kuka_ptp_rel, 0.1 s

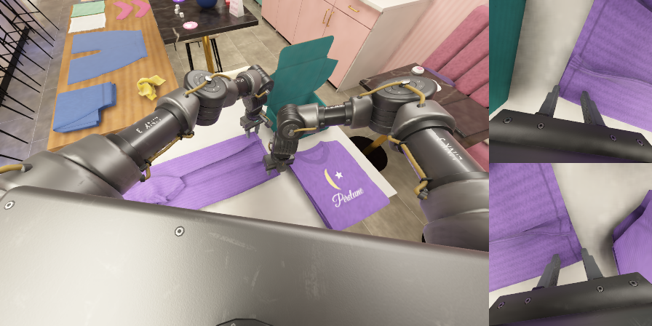R joints 81 9 -113 101 -68 -13 -23, 430 -77 23, -1 0 -100, 41 -91 0, 40. L joints 78 -12 -112 29 -70 11 -3, 618 40 24, 0 0 -100, -66 75 0, 40. Torso joints 766. Base. Head 8 62. Camera 114 8 663, 46 6 -88, 14 -99 0

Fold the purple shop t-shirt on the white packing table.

R: PTP_REL {A1 -0.26, A2 -0.06, A3 -0.12, A4 -0.42, A5 0.21, A6 -0.12, A7 -0.35}
L: PTP_REL {A1 -0.30, A2 -0.53, A3 -0.72, A4 -1.25, A5 0.27, A6 0.74, A7 -0.42}
